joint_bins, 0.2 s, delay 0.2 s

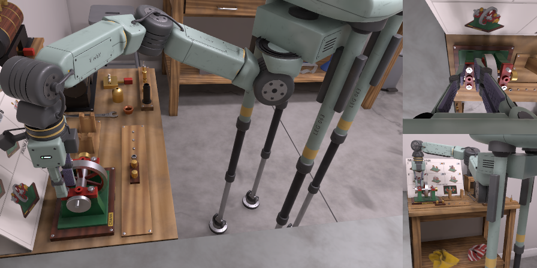R joints 44 111 -91 72 -70 96 61, 822 -61 119, 0 0 -100, -54 -84 0, 18. Torso joints 589. Base. Camera 955 425 666, -56 -51 -65, -73 68 9

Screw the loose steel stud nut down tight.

128 125 132 129 124 131 72 39 128 128 128 128
